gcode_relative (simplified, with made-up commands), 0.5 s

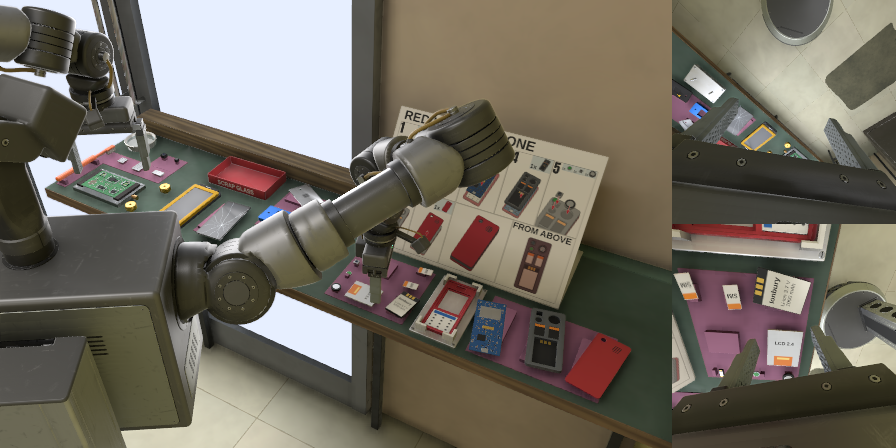R 333 -496 52, 0 -1 -100, -96 29 0, 66. L 387 -16 331, 0 0 -100, 0 100 0, 110. Base. Camera -608 -363 941, 79 -4 -61, -6 -100 -1

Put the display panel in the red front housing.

T1 G91 G1 X13.4 Y23.3 Z-9.7 A0.0 B-0.4 C-13.8 S66.4
